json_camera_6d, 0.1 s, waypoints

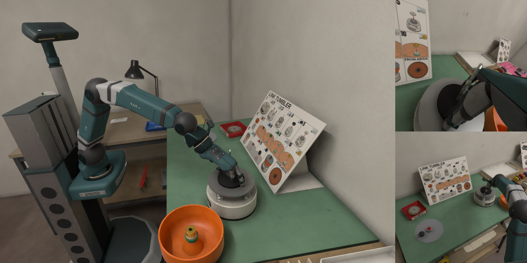R 111 152 718, 31 74 60, 66 29 -70, 59, tips 15 -4 125, 14 93 126, 6 45 62. Camera 575, -8 -89 -44
{"arm": {"position": [0.111, 0.152, 0.718], "rotation": [0.687, -0.609, 0.396, 0.656, 0.286, -0.698], "gripper": 0.059, "thumb": [0.015, -0.004, 0.125], "index": [0.014, 0.093, 0.126], "middle": [0.006, 0.045, 0.062]}}

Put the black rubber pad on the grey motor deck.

{"arm": {"position": [0.111, 0.152, 0.718], "rotation": [0.685, -0.612, 0.396, 0.658, 0.285, -0.697], "gripper": 0.043, "thumb": [0.015, -0.001, 0.126], "index": [0.015, 0.090, 0.127], "middle": [0.006, 0.044, 0.063]}}
